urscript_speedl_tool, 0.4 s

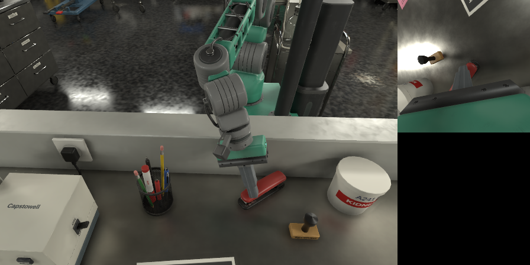R 132 518 359, 30 91 -27, -91 36 19, 0. Camera 576, 0 67 75, 100 1 0

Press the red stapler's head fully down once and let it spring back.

speedl(in_tool([0.014, -0.028, -0.067, 0.00, 0.00, 0.00]), a=5)
rq_move(254)
